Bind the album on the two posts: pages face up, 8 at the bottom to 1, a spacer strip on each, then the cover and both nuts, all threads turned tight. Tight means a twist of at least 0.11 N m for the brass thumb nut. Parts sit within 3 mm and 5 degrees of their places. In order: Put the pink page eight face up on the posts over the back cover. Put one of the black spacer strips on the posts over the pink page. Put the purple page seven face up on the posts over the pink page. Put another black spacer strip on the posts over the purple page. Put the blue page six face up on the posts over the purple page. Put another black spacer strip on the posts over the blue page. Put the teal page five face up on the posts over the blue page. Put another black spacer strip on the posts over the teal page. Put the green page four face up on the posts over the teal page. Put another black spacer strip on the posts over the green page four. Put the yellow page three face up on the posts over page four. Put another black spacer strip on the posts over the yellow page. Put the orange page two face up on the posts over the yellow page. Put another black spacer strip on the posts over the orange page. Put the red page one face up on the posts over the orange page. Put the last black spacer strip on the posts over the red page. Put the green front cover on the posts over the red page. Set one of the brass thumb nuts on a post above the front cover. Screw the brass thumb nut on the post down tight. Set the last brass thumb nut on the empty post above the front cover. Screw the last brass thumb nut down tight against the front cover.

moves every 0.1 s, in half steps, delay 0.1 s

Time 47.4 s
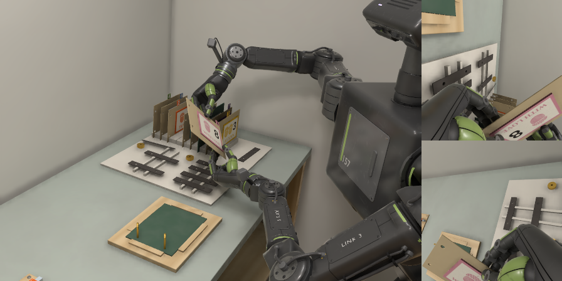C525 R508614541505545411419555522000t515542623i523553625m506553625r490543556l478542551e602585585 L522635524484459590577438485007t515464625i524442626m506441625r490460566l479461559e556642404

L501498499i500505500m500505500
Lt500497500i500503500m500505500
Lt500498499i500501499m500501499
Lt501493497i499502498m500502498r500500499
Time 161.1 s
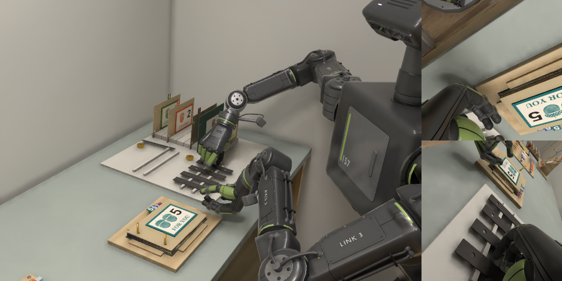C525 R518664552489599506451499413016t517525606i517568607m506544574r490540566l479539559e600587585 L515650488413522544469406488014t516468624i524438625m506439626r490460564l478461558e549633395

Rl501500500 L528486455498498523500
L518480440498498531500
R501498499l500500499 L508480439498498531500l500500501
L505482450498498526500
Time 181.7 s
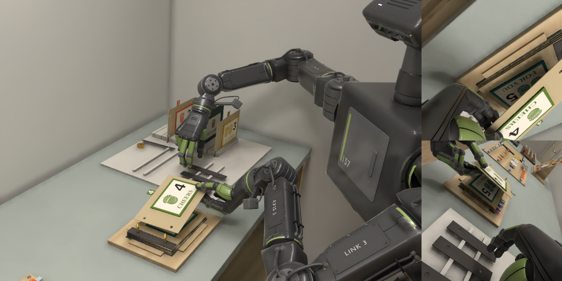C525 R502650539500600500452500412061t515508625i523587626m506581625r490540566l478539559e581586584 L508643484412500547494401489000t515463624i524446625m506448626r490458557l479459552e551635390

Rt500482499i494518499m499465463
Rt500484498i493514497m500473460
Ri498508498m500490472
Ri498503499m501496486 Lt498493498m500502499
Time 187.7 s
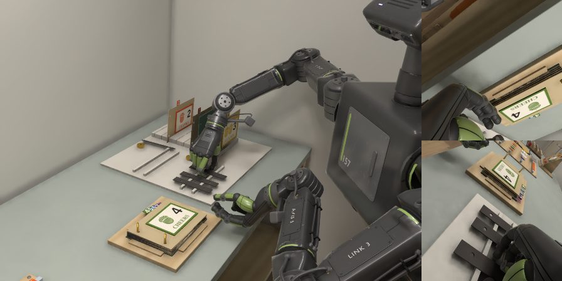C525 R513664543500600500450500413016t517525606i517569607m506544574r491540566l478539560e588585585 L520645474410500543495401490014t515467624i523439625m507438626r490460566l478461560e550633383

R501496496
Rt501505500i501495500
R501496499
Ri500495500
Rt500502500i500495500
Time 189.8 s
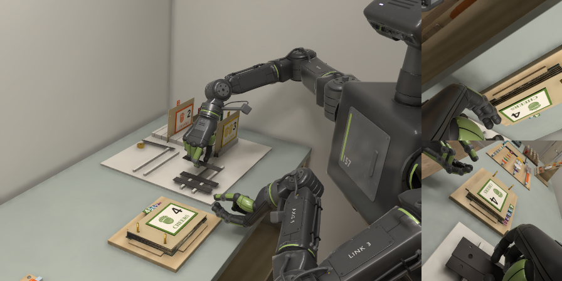C525 R505649525500600500451501413008t518530607i518562608m506544564r490541557l479540552e575587583 L520645474410500543495401490014t515467624i523439625m507438626r490460566l478461560e550633382

R452486381499498501500e397506467
R451484380t499505497r499501499l500501499e394496455
R452484381e396498444
R455488381500498500500e400500437
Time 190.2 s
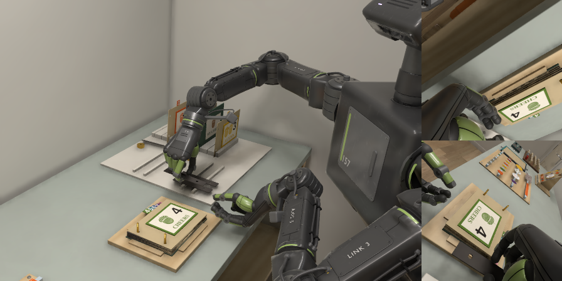C525 R493646499500600500452500412009t518530607i518562608m506545562r490542556l478541551e552587573 L519645474409500543495401490014t515467624i523439625m507438626r490460566l478461560e550633383

R458494381e407504427
R465504382e417504425
R475514386
R486520410
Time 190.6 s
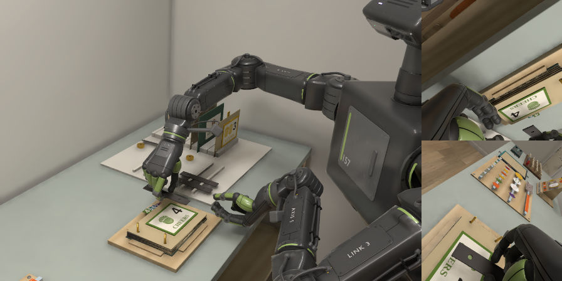C525 R484647473501600500453500412009t518530607i518562608m506545562r490543556l478542551e533588556 L519645474410500543495401490014t515467624i523439625m507438626r490460566l478461560e550633383

R492514432
R497508465
hold
R503498500
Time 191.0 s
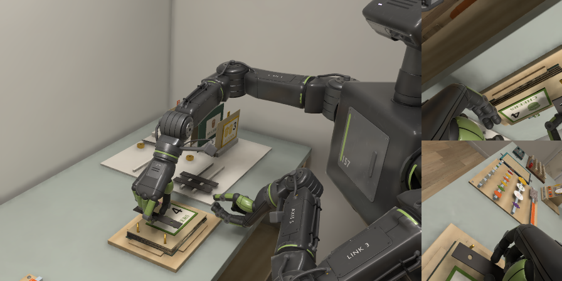C525 R482649461500600500453500412009t518530607i518562608m506545562r490543556l478542551e528590549 L520645473410500543495401490014t515467624i523439625m507438626r490460566l478461560e550633383

hold
R501498496
R495502485500502497500
R489506473498502493500
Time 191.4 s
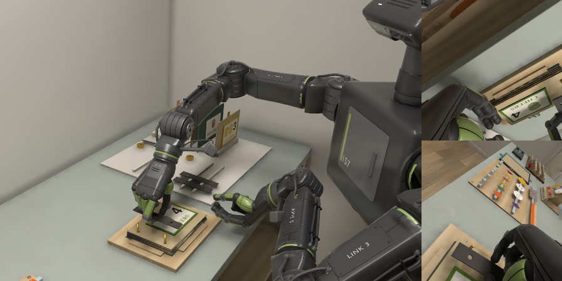C525 R482650461500600500453500412009t518530607i518562608m506545562r490543556l478542551e527590548 L520645474410500543495401490014t515467624i523439625m507438626r490460566l478461560e550633383

R489506473498502493500
R492504479500502494500
R497504489500502497500
R501506496
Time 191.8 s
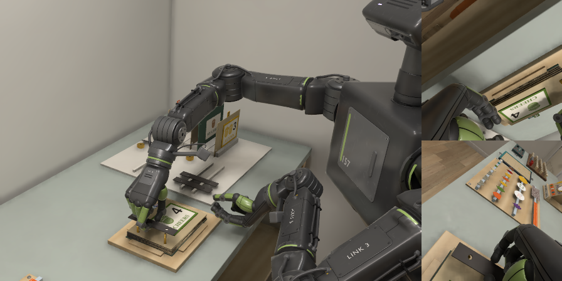C525 R480651456506600499452502412009t518530607i518562608m506545562r490543556l478542551e524591543 L519645473410500543495401490014t515467624i523439625m507438626r490460566l478461560e550633383

R501508499
R501510499
R501512499
R503512500
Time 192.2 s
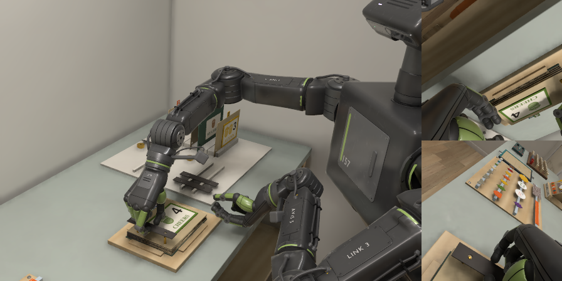C525 R480654456506600499451502413009t518530607i518562608m506545562r490543556l478542551e524593543 L520645474410500543495401490014t515467624i523439625m507438626r490460566l478461560e550633383

hold
hold
hold
R503512497
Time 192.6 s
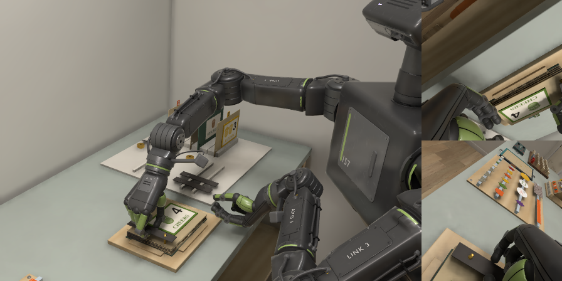C525 R480655456505600499451502413009t518530607i518562608m506545562r490543556l478542551e524593543 L520645474410500543495401490014t515467624i523439625m507438626r490460566l478461560e550633383

R503522497t500504498i501495498
R503516497t500501499i500498499
R501502499t500499500i500501500
R503496500t500496501i500503500
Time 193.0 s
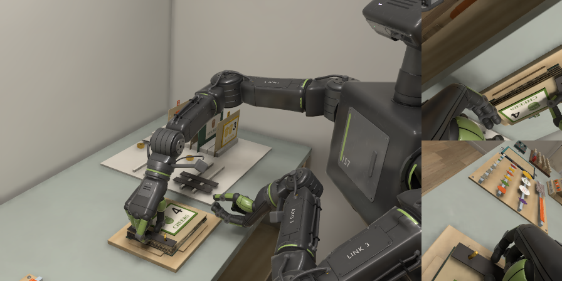C525 R480659455506600499451502413009t518530607i518562608m506545562r490543556l478542551e524595542 L519645474410500543495401490014t515467624i523439625m507438626r490460566l478461560e550633383

R503492500t499494501i499506500
R501480499t499494500i499507500m500499505r500500503l501498504e499482501
R501466499m500499506r500499504l500499503e499480501
R501460499t500499499m500500506r500498507l501498506e500484503
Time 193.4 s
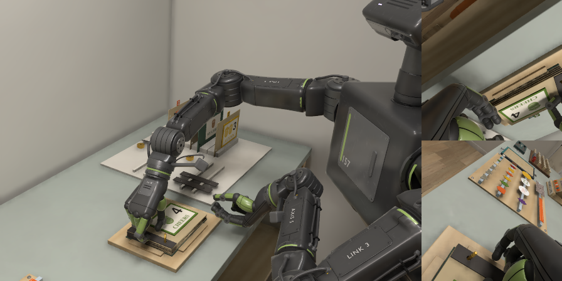C525 R480656456505600499451501413018t517523607i517569608m506544565r490542558l478540553e524592543 L520645474410500543495401490014t515467624i523439625m507438626r490460566l478461560e550633383

R503462497m500500506r500499504l500499503
R504476498m500500506r500501503l500500502
Rr500500502l500500502
R501496499r500500502l501499503
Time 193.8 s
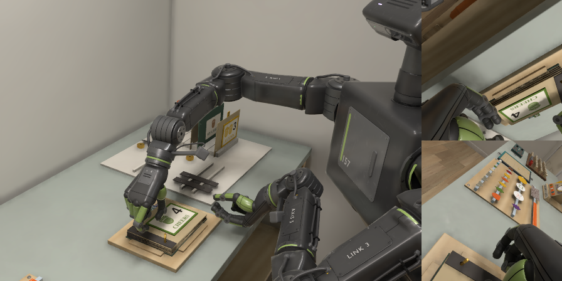C525 R480650456505600499451502413019t517523607i517570608m506544573r490542563l478540557e524590543 L520645474410500543495401490014t515467624i523439625m507438626r490460566l478461560e550633383

hold
Rr500500501l501500501
Rt500498504i500504506m500500505r500499501l500501500
Rt501489513i500515515m499505523
Rt501477517i501527516m498528544r500499501
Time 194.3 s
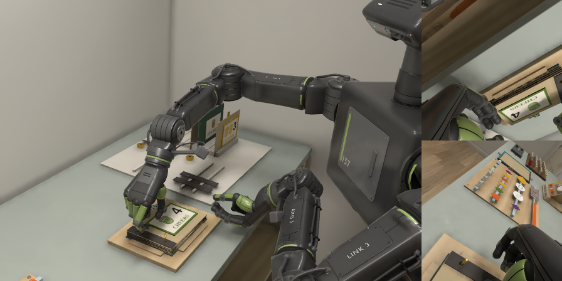C525 R480650456505600499451502413022t517522609i517573612m506543577r490541565l478539559e524590543 L520645474410500543495401490014t515467624i523439625m507438626r490460566l478461560e550633383

Rt499471511i505526509m498551543
Rt500476503i506518501m498551526l501500501
Rt498487499i505508499m503536507
Ri503504499m503518500
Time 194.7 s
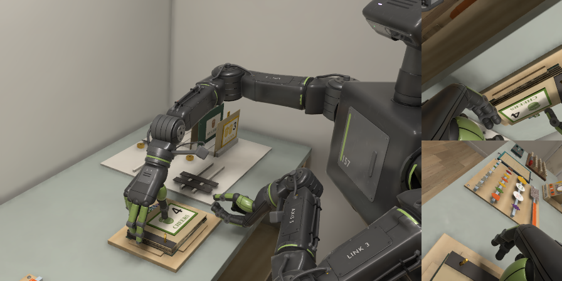C525 R480650456505600499451502413093t517491623i522603625m504595626r490540566l479539559e524590543 L520645474410500543495401490014t515467624i523439625m507438626r490460566l478461560e550633383

Rt498498500
hold
hold
R509476514t500512501i500486501m500490500
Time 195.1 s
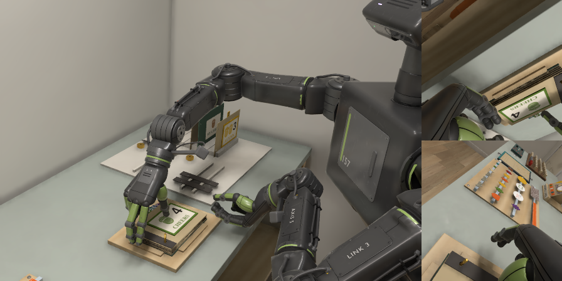C525 R480650456505600499451502413096t515487623i524606624m507607625r490540566l479539560e524590543 L520645474410500543495401490014t515467624i523439625m507438626r490460566l478461560e550633383

R517456535t500514501i500484501m500488500
R528454567t500514501i500486500m500488500
R537464595i500488500m500488500
R542468608i500487500m500488500e569486584
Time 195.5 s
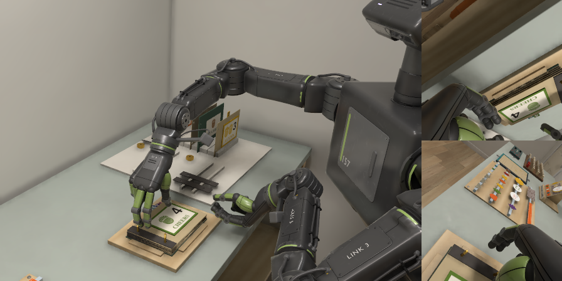C525 R484642466505600499451501413074t515503627i524589625m507594625r490540566l479539560e533587556 L520645473410500543495401490014t515467624i523439625m507438626r490460566l478461560e550633383

R543470609t500502498i500487500m500488500e578488581
R543470606t500509499i500488500m500488500e583492575
R543470606501502499500t500511500i500488500m500488500e591496566
R542470608501508499500t500512500i500489500m500488500e597494558
